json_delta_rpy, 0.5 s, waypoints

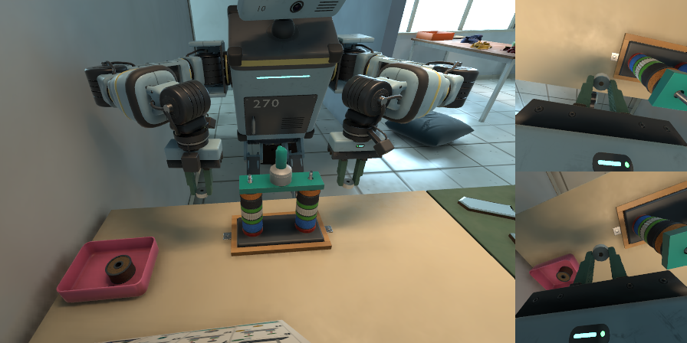R 530 -236 156, 0 -1 -100, 7 100 -1, 27. L 512 121 149, 1 0 -100, -3 -100 -1, 27. Base. Camera 996 -117 511, -83 3 -56, 5 100 -2

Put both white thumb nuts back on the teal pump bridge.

{"right": {"position": {"x": 2.9, "y": 78.7, "z": 66.0}, "rotation": {"roll": 0.4, "pitch": 0.1, "yaw": 26.4}, "grip": 0.16}, "left": {"position": {"x": 16.2, "y": -68.9, "z": 75.6}, "rotation": {"roll": -0.3, "pitch": -0.3, "yaw": 25.4}, "grip": 0.16}, "base": {"forward": -0.8, "left": 0.0, "turn_left": 0.0}}
